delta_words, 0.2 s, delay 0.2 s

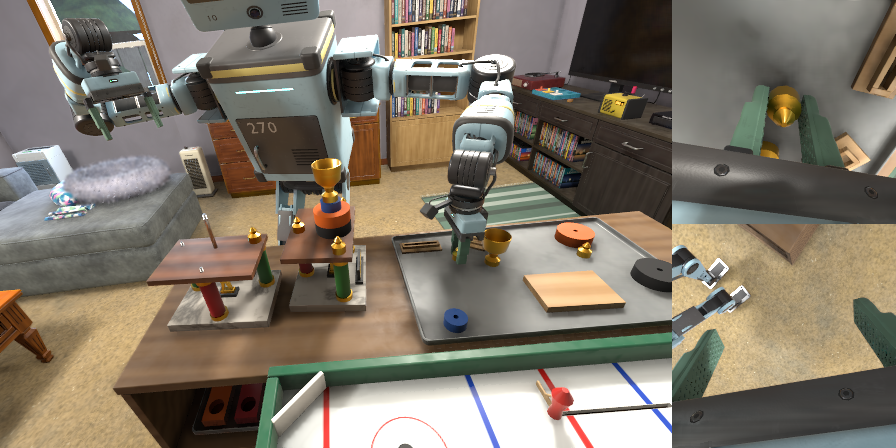R -518 161 800, 19 97 -17, -66 0 -75, 110. L 237 465 590, -1 100 0, -2 0 100, 26. Base. Camera 1301, -5 52 85, 100 10 0

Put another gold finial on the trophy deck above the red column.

R right 0 L left 63 up 56 near 45 tipaway 0 close 3 B500500500
